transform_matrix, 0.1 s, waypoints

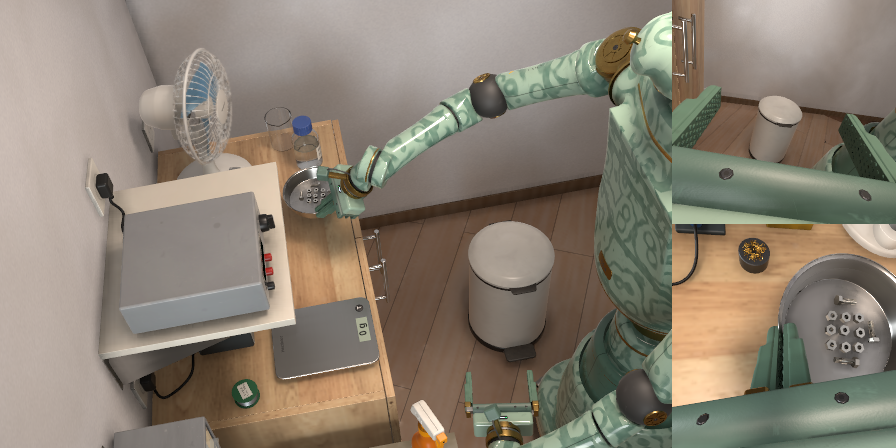R 667 -345 108, 63 -23 -74, 7 -94 34, 2. L 372 89 -6, -20 -97 -10, -98 20 5, 110. Camera 633 874 1440, 0 -66 -75, -98 13 -12
right matrix: 0.773 0.068 0.630 0.667 0.266 -0.937 -0.225 -0.345 0.576 0.342 -0.743 0.108; gripper: 0.002
left matrix: 0.029 -0.979 -0.203 0.372 -0.107 0.199 -0.974 0.089 0.994 0.050 -0.099 -0.006; gripper: 0.110

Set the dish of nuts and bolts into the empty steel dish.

right matrix: 0.782 0.033 0.623 0.669 0.244 -0.935 -0.257 -0.400 0.574 0.353 -0.739 0.098; gripper: 0.000
left matrix: 0.028 -0.979 -0.203 0.372 -0.107 0.199 -0.974 0.089 0.994 0.049 -0.099 -0.006
